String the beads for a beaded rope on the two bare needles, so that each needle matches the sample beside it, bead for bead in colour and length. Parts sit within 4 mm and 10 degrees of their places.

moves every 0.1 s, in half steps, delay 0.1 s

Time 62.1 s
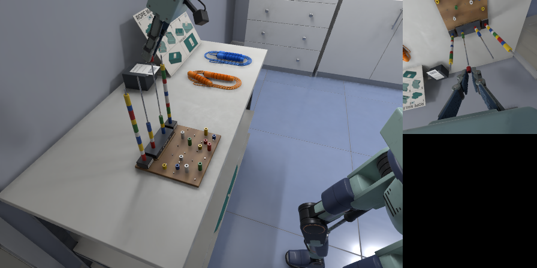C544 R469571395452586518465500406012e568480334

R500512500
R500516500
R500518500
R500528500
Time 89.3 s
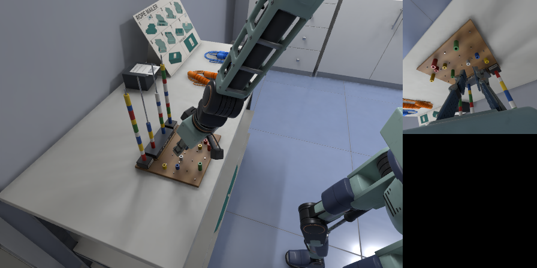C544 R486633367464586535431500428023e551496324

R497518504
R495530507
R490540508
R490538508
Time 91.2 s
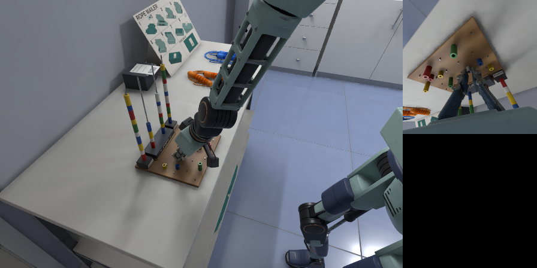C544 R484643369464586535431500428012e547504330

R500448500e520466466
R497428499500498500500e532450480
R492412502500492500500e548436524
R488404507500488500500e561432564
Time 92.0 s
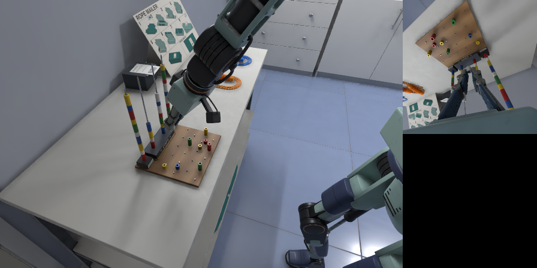C544 R481608371459586530441500419012e565483340

R478400510500478500500e561472551
R480402509500480500500e554480543
R479404507500480500500e547484535
R477408508502482499500e538490527
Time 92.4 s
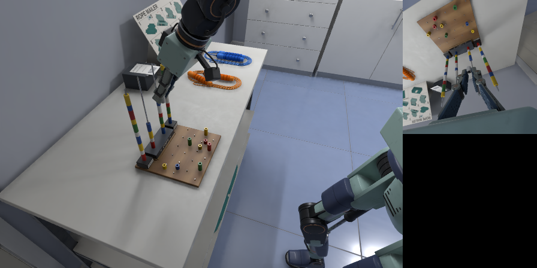C544 R476583373455586523455500410012e581476353

R472424511502484499500e521498525
R467444514500488500500e506510531
R456468520e486526537
R452490520500496500500
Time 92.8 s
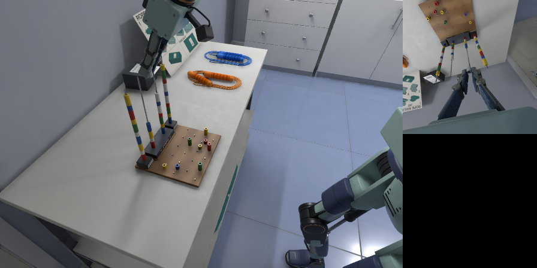C544 R470571375454587519463501407012e584476358

R457502517
R472506511
R489504504
hold
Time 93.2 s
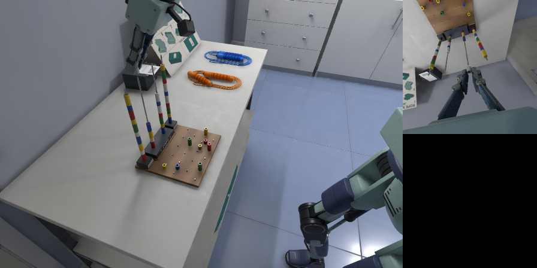C544 R462571378454587519464501407012e578483363

hold
hold
R500506500
R500514500
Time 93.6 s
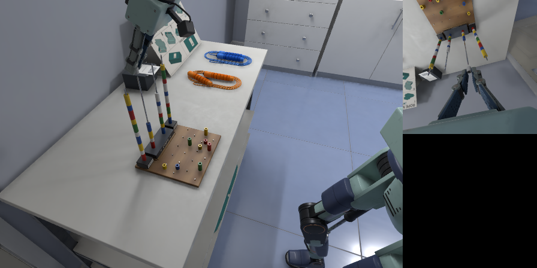C544 R462571378454587519464501407012e578483363

R500518500
R500518500
R500528500
R499544498
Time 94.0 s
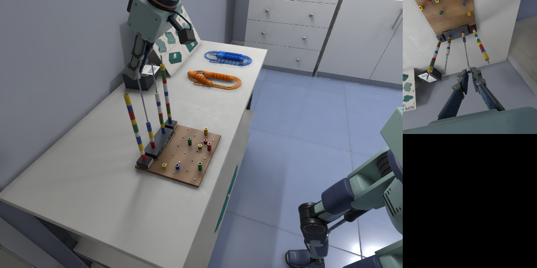C544 R462575378454587519464501407012e577484363

R500568500
R500588500
R500600500e464530497
R499600498e459532493
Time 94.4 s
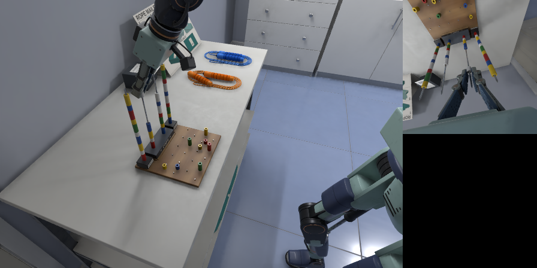C544 R462594378454587519465501407012e570490364

R499586498e465530494
R500570500e469526494
R500548500
R500528500500500500511
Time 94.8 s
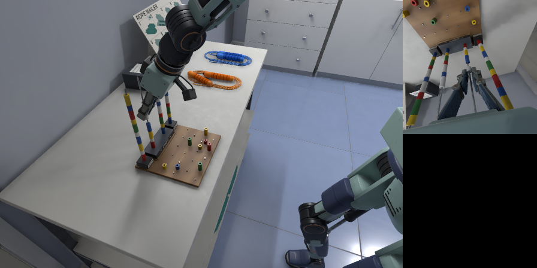C544 R462610378454587519465501406012e564495363

R500512500
hold
hold
hold
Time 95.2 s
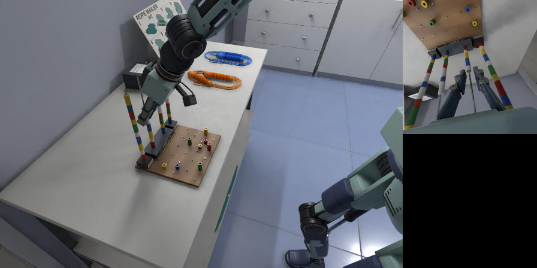C544 R462611378453587519465501406023e563496363

hold
R511500496
R526502490
R542508486
R557516487
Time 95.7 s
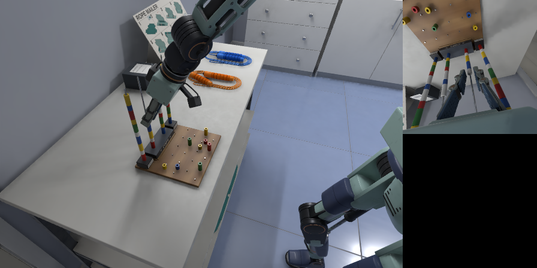C544 R467612376453586519465501406023e564492360

R565532498
R570548511
R566558520499500498500e462502416
R557556523
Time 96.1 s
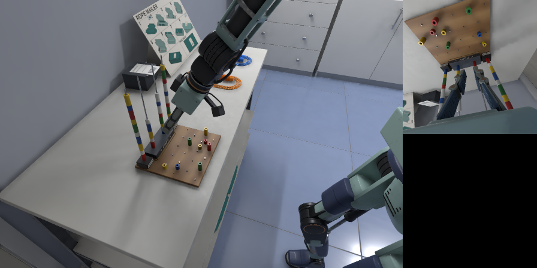C544 R482622378453587518465500406023e561489346

R553552530500502500500
R550548532
R539538524
R527528515
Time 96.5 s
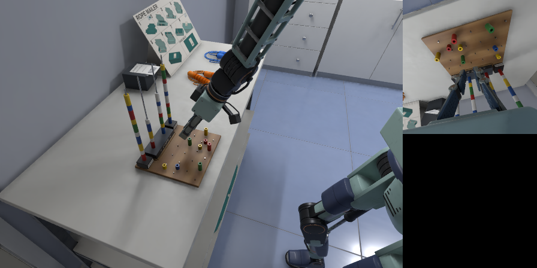C544 R492632383453587517465500406023e553496336

R514514508
hold
hold
hold
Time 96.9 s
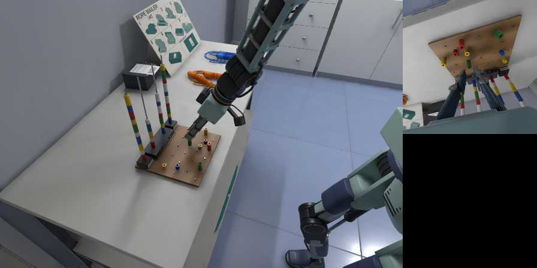C544 R494634385453587518465500406023e552497336

R497510499
R494520501
R490528503
R490532503
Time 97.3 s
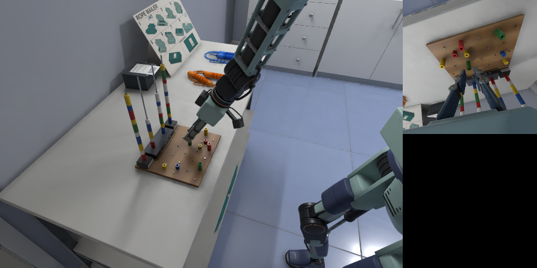C544 R492637385453587518465500407023e549501335

R493526504
R497514502
R500506500
hold
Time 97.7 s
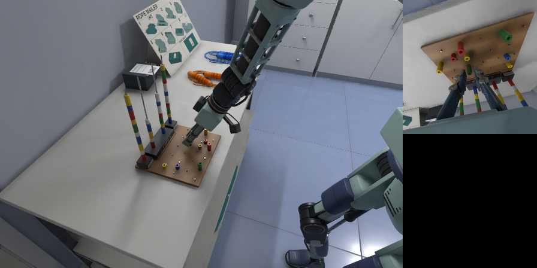C544 R491641385453587518465500406023e547505335

hold
R501500502500500500486
hold
hold
hold
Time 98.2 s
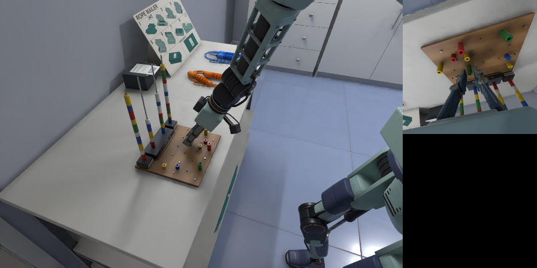C544 R492641385453587518465500406013e547505335

hold
hold
R500486500
R500470500
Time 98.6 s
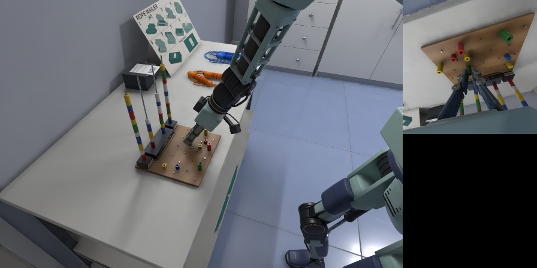C544 R491640385453587518465500406012e547504335

R499448498e533452514
R496428497e549434523
R491412491e567426538
R487412489e581428558
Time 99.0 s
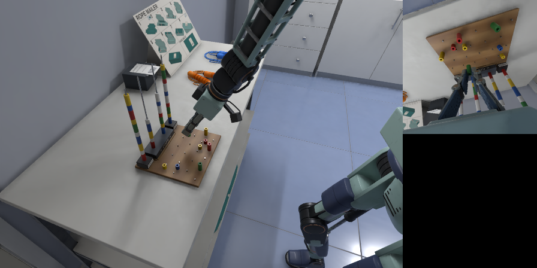C544 R491626384453587518464500407012e557491339

R484428493e568448552
R486448499e534472511
R489464497
R489466492
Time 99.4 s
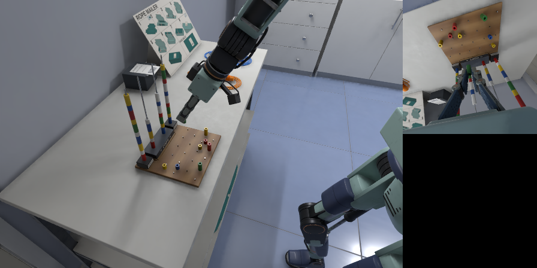C544 R488613383453587518464500407012e566483342

R490466494
R488458495
R479432491
R474410487
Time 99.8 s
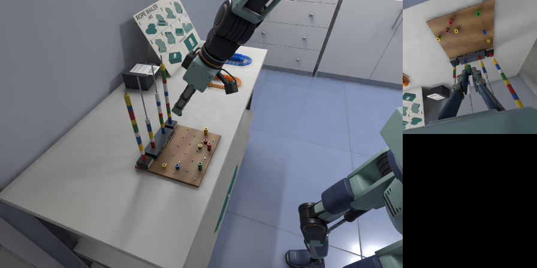C544 R484602382453586518465500407012e567480330

R472402486
R470404487e514488444
R470406487e513492454
R467412486
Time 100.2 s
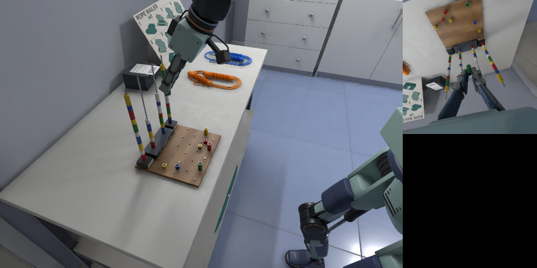C544 R478580379453587518464500407012e570477317

R464430493
R455452498
R445476501
R447496504
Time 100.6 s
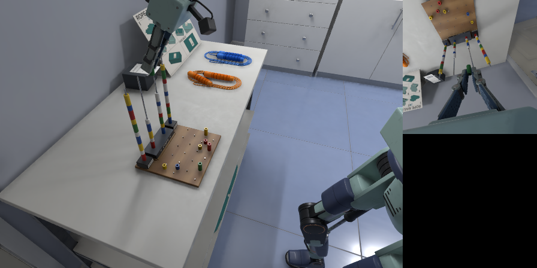C544 R470568377454587518464500407012e569478315

R459506505
R474506503
hold
R498500501
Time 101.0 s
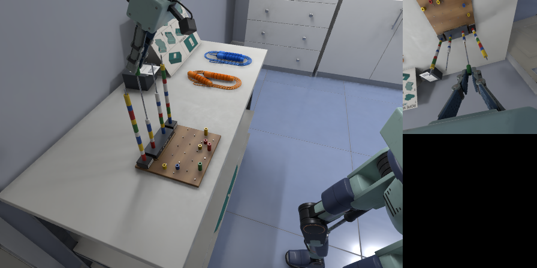C544 R462569378453587518464500407012e563484316

hold
R500500500
R500502500
R499508498
R500514500
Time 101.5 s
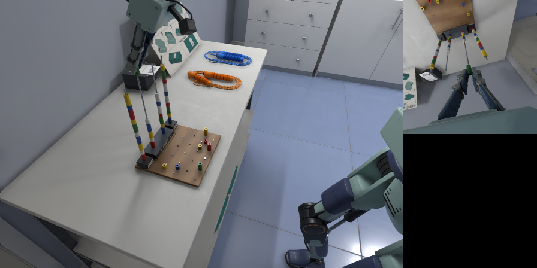C544 R462570378453586518464500407012e563484316

R500516500
R500522500
R500534500
R500550500
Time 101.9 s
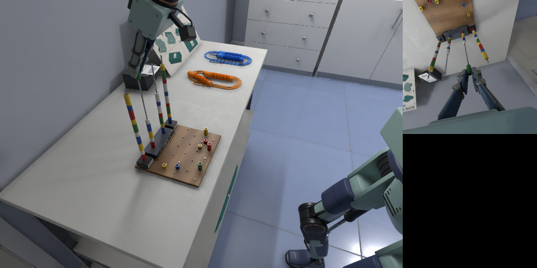C544 R462574378453586518464500407012e562485317

R500570500e479522503
R500586500
R500588500
R501580502
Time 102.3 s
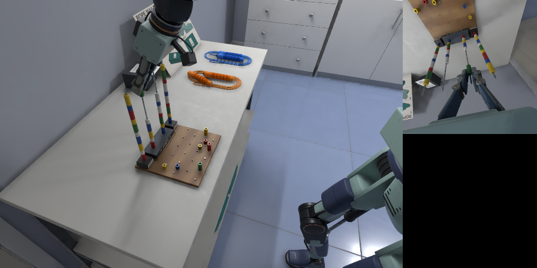C544 R462590378453586518464500407012e556490319

R502566499
R502550499
R500532500
R500518500500500500511
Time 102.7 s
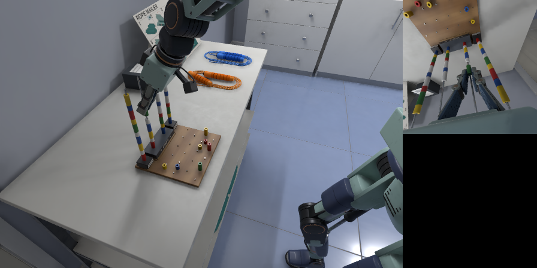C544 R462603378453586518464500407012e553494322

R501506502
R502502499
hold
hold
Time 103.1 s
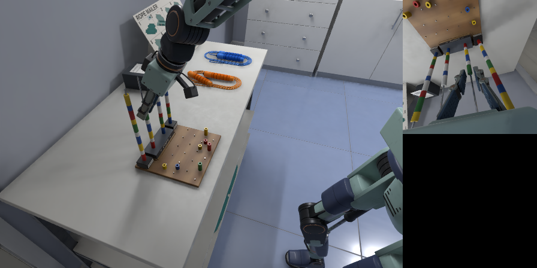C544 R462605378453586518464500407023e553494323

hold
R511500496
R524502489
R537506484500498500500
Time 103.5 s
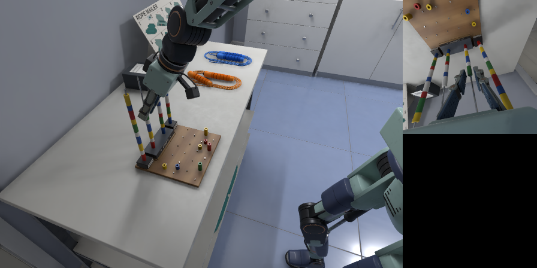C544 R465606377453586518464500407023e554493323

R547514478500496500500
R542536469500490500500
R530556463499482498500e511494560
R516566463499478498500e502510581
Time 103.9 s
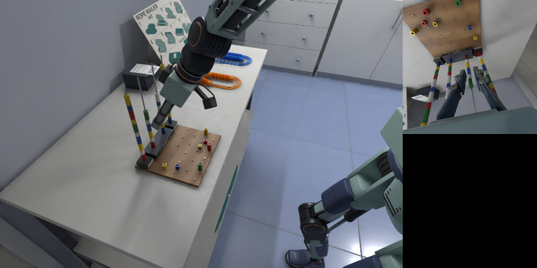C544 R473611372452586516470501405023e558488328

R508568466500476500500e502522602
R503566469498476501500
R503562469497478499500
R499548473498482501500
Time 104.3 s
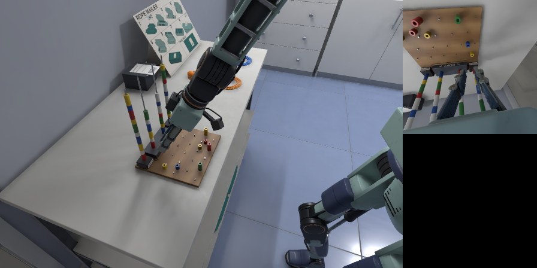C544 R475627365451587507486501401023e559493350

R498534476498488501500
R498520488
hold
R499502498
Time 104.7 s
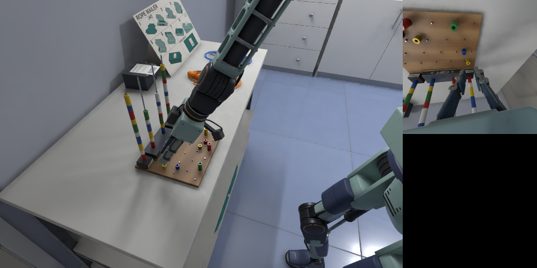C544 R475633360450587503493500400023e560501364

hold
hold
R497512502
R494526501
R489538501
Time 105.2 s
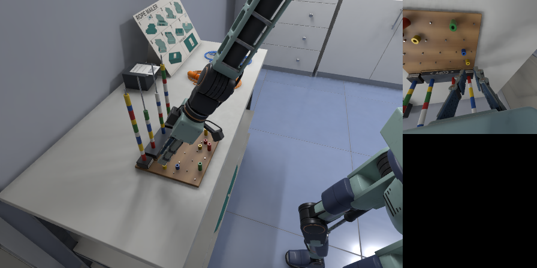C544 R474634361450587503493500400023e559502365

R487542501
R488532500
R494518501
R498506501
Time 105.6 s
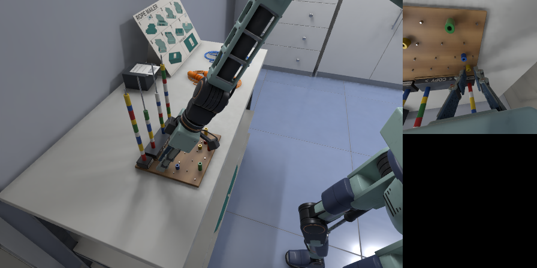C544 R472643361450587503493500400023e556511368

R500502500
hold
R500500500500498500486
hold
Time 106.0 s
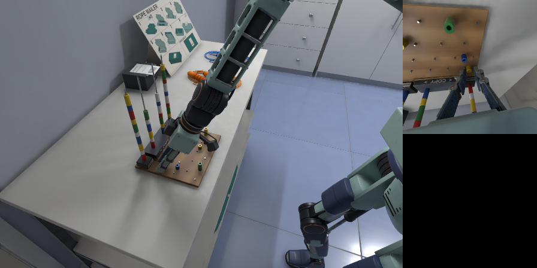C544 R472644361450587503493500400023e556511368

hold
hold
hold
hold
R500488500
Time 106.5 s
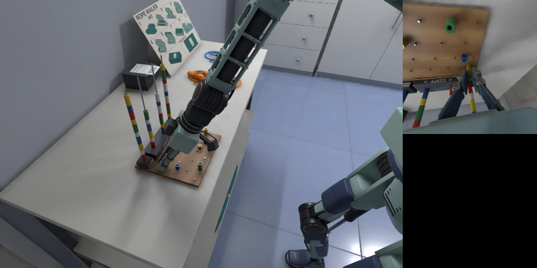C544 R472644361450587503494500400012e556511368

R500472500
R502450499
R503432501500502500500
R500420504500506500500
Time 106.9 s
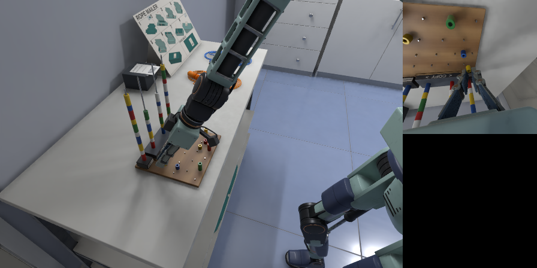C544 R472638361450587503494500400011e557505364

R499414510500508500500
R496408514502510499500
R500404516502514499500
R499398519502516499500
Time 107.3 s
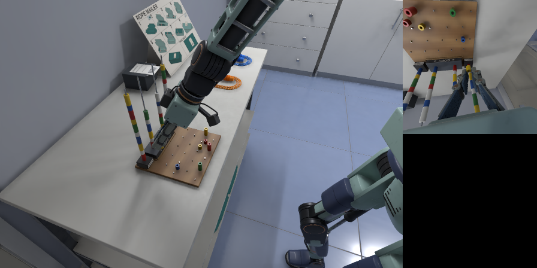C544 R471616363450586506488500401011e559487333

R500402521502516499500
R497400520500516500500
R500402521499516498500
R498404522502514499500
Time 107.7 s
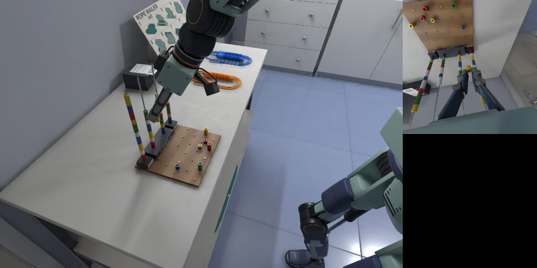C544 R471596367451586511477499403011e564482322

R496406521502512499500e521486461
R491418521500510500500
R481436524500508500500
R470462528502506499500
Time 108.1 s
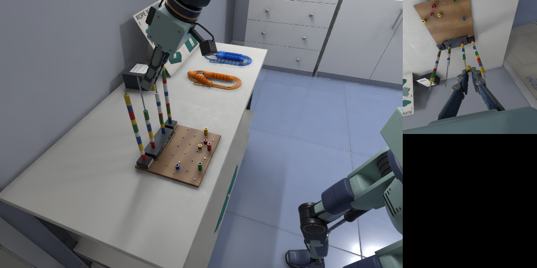C544 R470573372452586516467499406011e569478314

R459486530502504499500
R460500527
R473506517
R486506508
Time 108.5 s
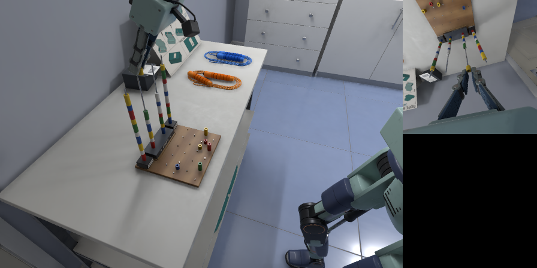C544 R462570378454587518465500406011e562484316

R495502503
hold
hold
R500506500
